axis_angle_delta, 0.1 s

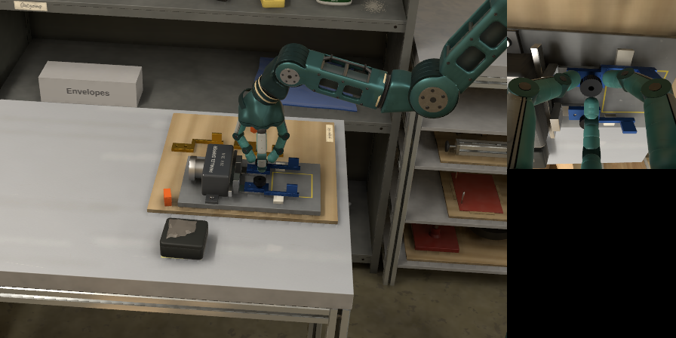R 456 311 960, -5 -2 -100, -92 -39 5, 30, tips 0 -23 152, 20 12 152, -20 12 152. Base. Camera -679 1230 1925, 65 -51 -56, -60 -80 3

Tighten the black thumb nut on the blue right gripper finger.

position: 0.1 0.0 0.0; rotation: 0.05 -0.06 1.00 2.8; gripper: 2.9; index: 0.0 0.0 0.0; middle: 0.0 0.0 0.0
base: 0.0 0.0 0.0
